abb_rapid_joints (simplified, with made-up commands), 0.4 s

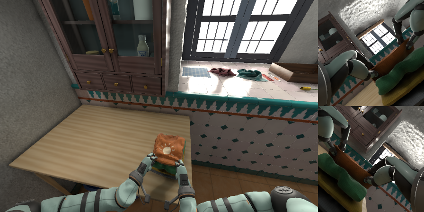R joints 50 28 -102 107 -12 -114 153, 406 -17 891, 77 19 -60, 61 6 79, 3, tips 13 28 105, 18 43 106, 3 44 108. L joints 16 43 -63 113 -56 -55 124, 416 97 891, 73 -31 -61, -59 15 -79, 2, tips 14 -29 105, 18 -44 106, 3 -43 107. Torso joints 312. Base. Head 10 33. Camera 112 16 1457, 79 14 -59, 17 -98 -1
T_ROB_R: MoveAbsJ [50.1,28.2,-102.1,106.9,-11.7,-114.0,152.6], v10, fine, tool0;
T_ROB_R: g_MoveTo 2.7;
T_ROB_R: Set_thumb [13.2,28.5,105.1];
T_ROB_R: Set_index [18.1,43.1,105.8];
T_ROB_R: Set_middle [3.1,44.4,108.3];
T_ROB_L: MoveAbsJ [15.8,43.4,-63.2,112.7,-55.9,-55.2,124.4], v10, fine, tool0;
T_ROB_L: g_MoveTo 2.4;
T_ROB_L: Set_thumb [13.7,-28.7,104.8];
T_ROB_L: Set_index [18.0,-44.2,106.1];
T_ROB_L: Set_middle [3.5,-43.2,106.5];
Set_torso [312.1];
Set_base [0.0,0.0,0.0];
Set_head [10.0,33.0];

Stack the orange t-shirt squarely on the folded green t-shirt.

T_ROB_R: MoveAbsJ [49.1,27.4,-102.4,105.1,-13.2,-114.0,153.4], v30, fine, tool0;
T_ROB_R: g_MoveTo 0.0;
T_ROB_R: Set_thumb [17.1,63.4,86.6];
T_ROB_R: Set_index [15.0,20.1,93.4];
T_ROB_R: Set_middle [4.5,27.3,97.9];
T_ROB_L: MoveAbsJ [15.2,42.6,-63.5,110.8,-59.2,-55.3,126.9], v30, fine, tool0;
T_ROB_L: g_MoveTo 0.0;
T_ROB_L: Set_thumb [17.1,-63.2,86.9];
T_ROB_L: Set_index [14.9,-19.5,93.3];
T_ROB_L: Set_middle [4.7,-30.1,98.3];
Set_base [0.0,-0.2,0.0];
